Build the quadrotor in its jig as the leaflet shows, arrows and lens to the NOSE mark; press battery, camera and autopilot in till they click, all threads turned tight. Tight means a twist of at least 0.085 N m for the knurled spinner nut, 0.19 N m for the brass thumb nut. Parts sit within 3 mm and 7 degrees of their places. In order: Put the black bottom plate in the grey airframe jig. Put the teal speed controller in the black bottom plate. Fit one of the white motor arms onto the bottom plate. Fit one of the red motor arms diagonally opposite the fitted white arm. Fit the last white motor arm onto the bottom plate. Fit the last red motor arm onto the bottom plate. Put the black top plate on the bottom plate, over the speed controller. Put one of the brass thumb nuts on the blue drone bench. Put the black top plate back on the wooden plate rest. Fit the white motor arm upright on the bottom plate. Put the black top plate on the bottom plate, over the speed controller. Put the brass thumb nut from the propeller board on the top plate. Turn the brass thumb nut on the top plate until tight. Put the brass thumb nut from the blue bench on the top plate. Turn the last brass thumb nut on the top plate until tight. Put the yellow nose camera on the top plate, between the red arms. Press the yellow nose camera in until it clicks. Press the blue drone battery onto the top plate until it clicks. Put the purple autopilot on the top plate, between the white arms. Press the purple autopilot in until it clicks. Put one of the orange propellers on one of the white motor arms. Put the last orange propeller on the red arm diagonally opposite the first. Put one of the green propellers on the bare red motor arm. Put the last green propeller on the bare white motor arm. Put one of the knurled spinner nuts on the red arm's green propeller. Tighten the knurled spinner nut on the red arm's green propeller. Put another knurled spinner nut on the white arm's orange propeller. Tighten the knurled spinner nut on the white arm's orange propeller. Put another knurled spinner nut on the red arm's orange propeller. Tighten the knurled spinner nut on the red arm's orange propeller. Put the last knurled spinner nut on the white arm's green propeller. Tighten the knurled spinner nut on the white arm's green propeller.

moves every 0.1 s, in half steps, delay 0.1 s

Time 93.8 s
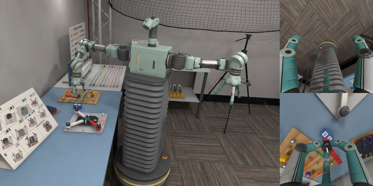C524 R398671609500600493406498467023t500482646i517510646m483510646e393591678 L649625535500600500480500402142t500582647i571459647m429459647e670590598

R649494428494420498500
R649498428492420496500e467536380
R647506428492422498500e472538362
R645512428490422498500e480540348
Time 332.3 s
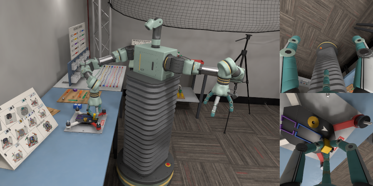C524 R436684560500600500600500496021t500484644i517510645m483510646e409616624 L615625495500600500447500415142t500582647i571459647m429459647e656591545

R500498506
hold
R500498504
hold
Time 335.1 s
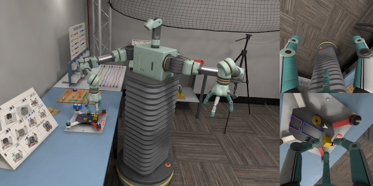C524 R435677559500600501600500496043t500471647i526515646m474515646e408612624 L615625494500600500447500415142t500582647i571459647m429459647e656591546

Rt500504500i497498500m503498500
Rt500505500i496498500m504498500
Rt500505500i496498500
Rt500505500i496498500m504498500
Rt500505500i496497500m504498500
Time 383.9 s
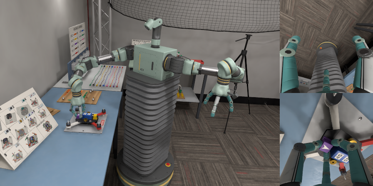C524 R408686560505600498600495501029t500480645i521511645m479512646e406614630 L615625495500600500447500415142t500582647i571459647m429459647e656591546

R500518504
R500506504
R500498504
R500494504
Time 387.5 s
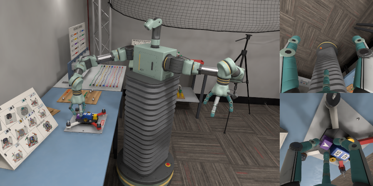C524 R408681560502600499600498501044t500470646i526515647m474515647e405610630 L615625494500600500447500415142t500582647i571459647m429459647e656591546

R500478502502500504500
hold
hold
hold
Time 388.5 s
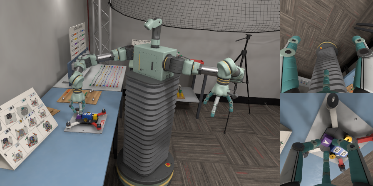C524 R408679560500600500600500501035t500475646i521512647m478513647e405608630 L615625494500600500447500415142t500582647i571459647m429459647e656591546

Rt500505500i495497500m505498500
Rt500505500i495498500m505497500
Rt500505500i495497500m505497500
Rt500505500i495497500m505497500
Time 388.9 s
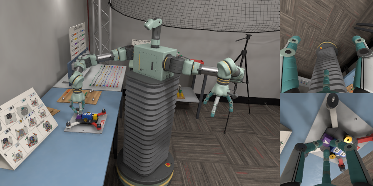C524 R408679560500600500600500501023t500480646i516509647m483510647e405608630 L615625494500600500447500415142t500582647i571459647m429459647e656591546

Rt500505500i495497500m505497500
Rt500505500i495497499m505497499
Rt500505500i495497499m505497499
Rt500505500i495497500m505497500
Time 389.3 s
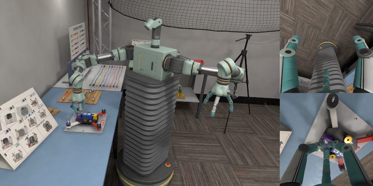C524 R408679560500600500600500501008t500488646i509505647m490506647e405608630 L615625494500600500447500415142t500582647i571459647m429459647e656591546

Rt500505500
Rt500505500i496498500m504497500
Ri498499499m503498499
Rt500504498i493496497m506496497
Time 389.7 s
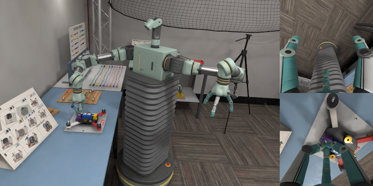C524 R408679560500600500600500501000t500492647i507504648m493504647e405608630 L615625494500600500447500415142t500582647i571459647m429459647e656591546

Rt500505497i493496496m507496496
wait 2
R500504502t500504498
R500512502
R500518502
R502518502
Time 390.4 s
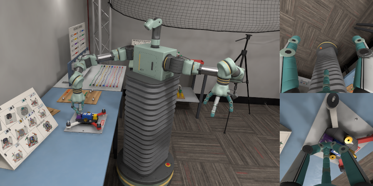C524 R408680560500600500600500501000t500493647i506504647m493504647e405609630 L615625494500600500447500415142t500582647i571459647m429459647e656591546

R502516502
R500514502
R500514504m506497497
R500518504t500508496i489494494m511494494
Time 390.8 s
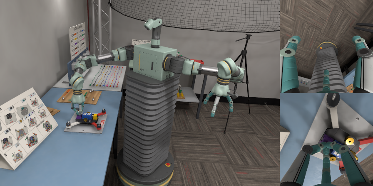C524 R408682560500600500600500501000t500492647i506503647m493504647e405610629 L615625494500600500447500415142t500582647i571459647m429459647e656591546

R500520504t500517490i478488485m521488485
R500522504t500525483i469482473m530483474
R498514502
R500502502i470483474
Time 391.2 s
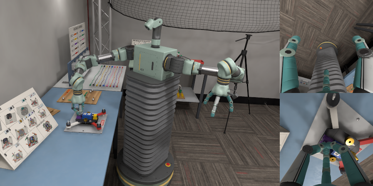C524 R408682560500600500600500501000t500494646i505503646m495503646e405611629 L615625494500600500447500415142t500582647i571459647m429459647e656591545

R500494502
R500486502
R500484502
hold
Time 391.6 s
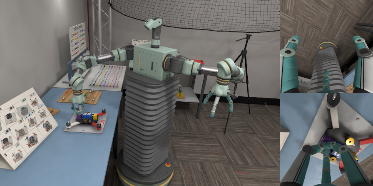C524 R408681560500600500600500501000t500494646i505503646m495503646e405610629 L614625494500600500447500415142t500582647i571459647m429459647e656591546

hold
hold
hold
hold
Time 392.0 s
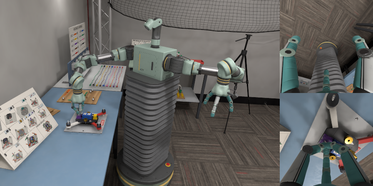C524 R408680560500600500600500501000t500494646i505503646m495503646e405609629 L615625494500600500447500415142t500582647i571459647m429459647e656591546

R498482502t500521486i473485477m526485478
R500470504t500514491i480489486m519489486
R500468504t500508495i488494492m511493492
Rt500501499i496499498m502498498
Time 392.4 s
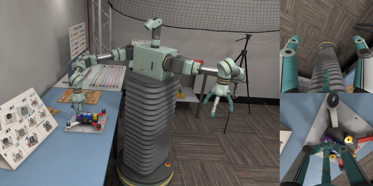C524 R408677560500600500600500501000t500493646i505503646m494503646e405608630 L615625494500600500447500415142t500582647i571459647m429459647e656591546

hold
hold
hold
Ri496498498m503497498
R500496502t500492503i505504503m494503503
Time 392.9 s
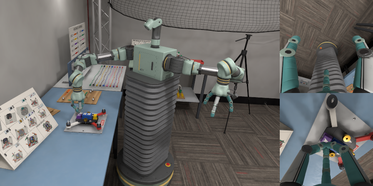C524 R408676560500600500600500501000t500492646i506503647m493503647e405607630 L615625494500600500447500415142t500582647i571459647m429459647e656591546

Rt500469507i522514507m476513507
Rt500448506i546528506m455526506
Rt500437497i557533498m444532498
Ri545525493m458525494
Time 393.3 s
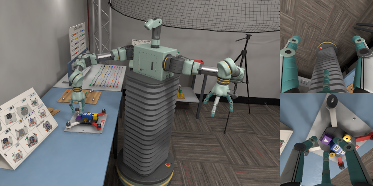C524 R408676560500600500600500501073t500452654i536522655m462520654e405607630 L615625494500600500447500415142t500582647i571459647m429459647e656591546

Rt500476493m475515492
hold
Ri504502498m496503498
hold
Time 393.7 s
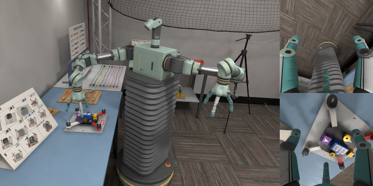C524 R408676560500600500600500501142t500417647i570541647m429540647e405607630 L615625494500600500447500415142t500582647i571459647m429459647e656591546

R500498504t500506500i497498499m504499500
R496494512t500514500i490494500m511494500
R490490524
R482488540t500510500i491494500m509495500
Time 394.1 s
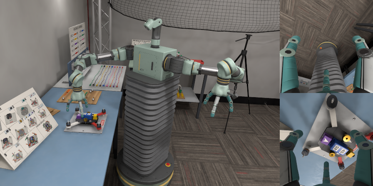C524 R407676561500600500600500501127t500429647i562536647m438536647e404607631 L615625494500600500447500415142t500582647i571459647m429459647e656591546

R473488556t500506500i491495500m509495500
R467492574t500505500i491495500m510494500
R459494588t500504500i491495500m509495500
R455498595t500506500i491495500m510495500
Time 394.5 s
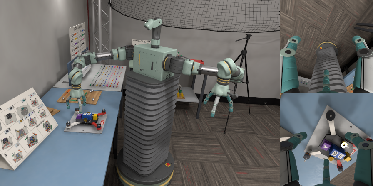C524 R403675570500600500600500501106t500436647i552530647m448530647e402605640 L615625494500600500447500415142t500582647i571459647m429459647e656591546

R453500599500502500500t500507500i491494500m510494500
R455500599t500508500i491494500m510494500
R453500599t500508500i490494498m510494497
R453500599t500508500i490494494m510494492
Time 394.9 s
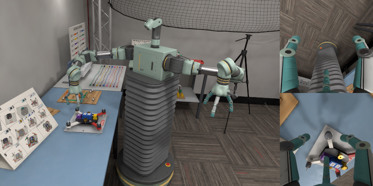C524 R395675585500600500600500500082t500446647i541523647m460523646e400604655 L615625494500600500447500415142t500582647i571459647m429459647e656591546

R453502599t500508500i489494490m510494489
R455504601t500509498i489494488m510494489
R453504601t500512492i490495491m510494493
R453506601t500512489i491495495m508495496
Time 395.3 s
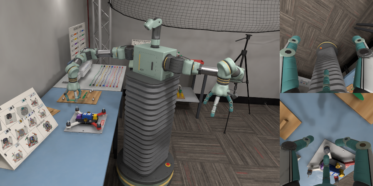C524 R388676600500600500600500500053t500458644i527515634m474515634e401603669 L615625494500600500447500415142t500582647i571459647m429459647e656591546

R453506599t500512489i498499499m503499499
R453506599500502500500t500510493i497498500m503499500
R453506599t500508497
R453506599t500506499
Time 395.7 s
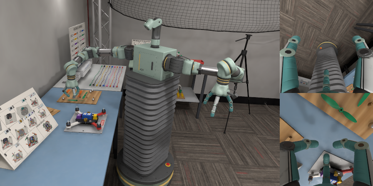C524 R381677614500600500600500500038t500471633i523513633m478513633e403602678 L614625494500600500447500415142t500582647i571459647m429459647e656591546

R455508599t500498502i494497497m506496497
R455508599t500494501i499500500m500499500
R455508599t500503499m499500500
R455508599t500505498i502501501
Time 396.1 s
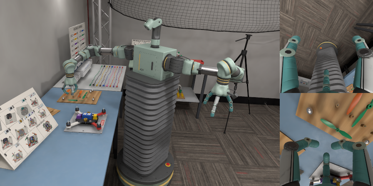C524 R374678629500600500600500499034t500470634i519511632m481511632e406601688 L614625494500600500447500415142t500582647i571459647m429459647e656591546

R453510599
R453510597
R455512597500502500500
R455512597
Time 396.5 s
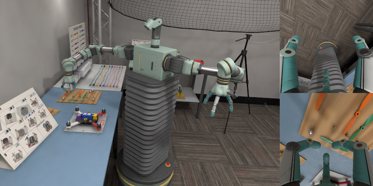C524 R366680646500600500600500499033t500475632i521512633m479512632e410600697 L614625494500600500447500415142t500582647i571459647m429459647e656591546

R455514597
R455516599
R455516597
R455518595
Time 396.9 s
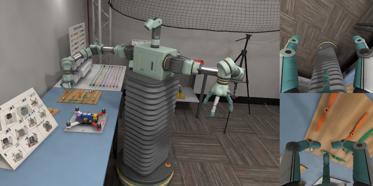C524 R359683661501600500600499498033t500475632i521512633m479512632e411599700 L614625494500600500447500415142t500582647i571459647m429459647e656591546

R457520592
R463524580
R471526566
R481528546
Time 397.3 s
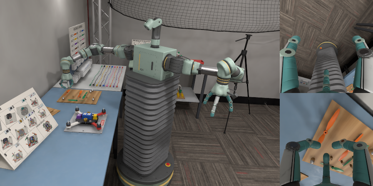C524 R352687674501600500600499498033t500475632i521512633m479512632e411601700 L614624494500600500447500415142t500582647i571459647m429459647e656591545

R490528528500502502500
R496522514
R498514504
R500506502
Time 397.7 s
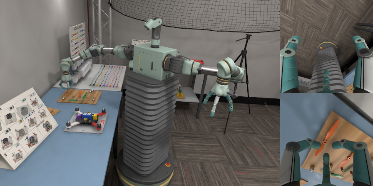C524 R351691677500600500600500498033t500475632i521512633m479512632e411602699 L614624494500600500447500415142t500582647i571459647m429459647e656591545

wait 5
R502496500
R504496500
hold
hold
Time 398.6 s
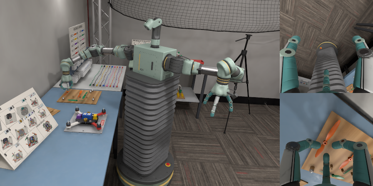C524 R351691677500600500600500497033t500475632i521512633m479512632e411603699 L614624494500600500447500415142t500582647i571459647m429459647e656591545

R502498500
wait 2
R504522500e490508486
R504542498e490516478
R504546498
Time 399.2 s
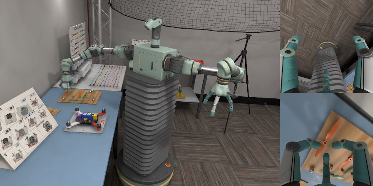C524 R351692677500600500600500497033t500475632i521512633m479512632e411603699 L614624494500600500447500415142t500582647i571459647m429459647e656591545

R502532500500500500500
hold
hold
hold
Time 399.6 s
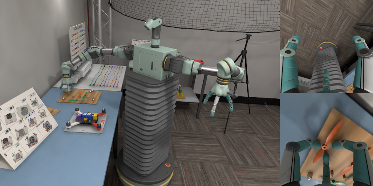C524 R351698677500600500600500497033t500475632i521512633m479512632e410605696 L614625494500600500447500415142t500582647i571459647m429459647e656591546

hold
Rt500505500i496497500m504498500
hold
Ri496497500m504498500
Rt500503500i495498500m504498500
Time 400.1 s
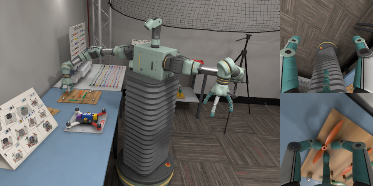C524 R351698677500600500600500497025t500480632i518510633m482510632e410605696 L614625494500600500447500415142t500582647i571459647m429459647e656591546

Rt500503500i495498500m504498500
Rt500503500i495498500m504498500
Rt500504500i496497500m504497500
R502498500t500499500i496497500m504497500
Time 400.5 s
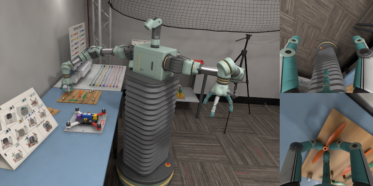C524 R351698677500600500600500498017t500482633i513508633m486508633e410605696 L614624494500600500447500415142t500582647i571459647m429459647e656591546

R502500500i496497500m504497500
Ri495497500m505497500
Ri495497500m505497500
Rt500501499i499499499m501500499
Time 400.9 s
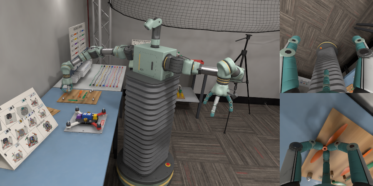C524 R351699677500600500600500497011t500481633i509505633m490506633e410605696 L614625494500600500447500415142t500582647i571459647m429459647e656591546

Rt500504498i497498497m502499497
Rt500506497i496497495m504498495
Rt500505498i496497496m504497497
Ri496496497
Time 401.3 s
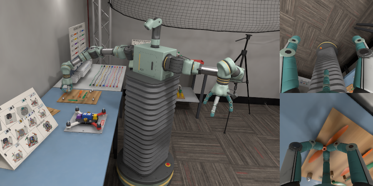C524 R351699677500600500600500498008t500482632i507505632m492505632e410606695 L614625494500600500447500415142t500582647i571459647m429459647e656591545

hold
hold
R502484500
R502472498
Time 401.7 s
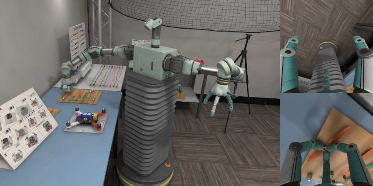C524 R351699677500600500600500498008t500482632i507505632m492505632e410605696 L614625494500600500447500415142t500582647i571459647m429459647e656591546

R510458484500502500500
R520450464500506500500
R539446430500512500500
R553446401500518500500
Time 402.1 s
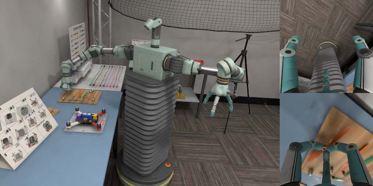C524 R353693674500600500600500496008t500482632i507505632m492505632e411602699 L614624494500600500447500415142t500582647i571459647m429459647e656591546

R565448379500522500500
R570452367500524500500
R572458363500524500500
R574462361500524500500
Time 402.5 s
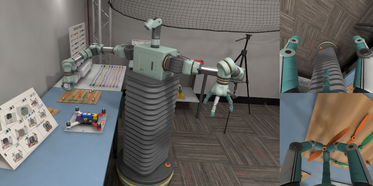C524 R362685655500600500599500485008t500482632i507505632m492505632e411600698 L614625494500600500447500415142t500582647i571459647m429459647e656591545

R574466361500526498500
R574468361500526498500
R574470361500526498500i497495497m504496497
R574472359498526500500e469510416
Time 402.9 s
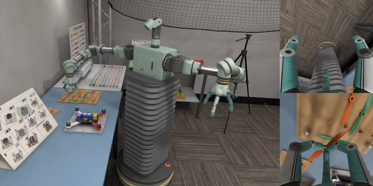C524 R373681634500600500596500471008t500482632i507505632m492505632e407601690 L614625494500600500447500415142t500582647i571459647m429459647e656591546

R576476359498526500500e469508406
R576478359500526500500
R576482359500524500500
R574486361500524500500
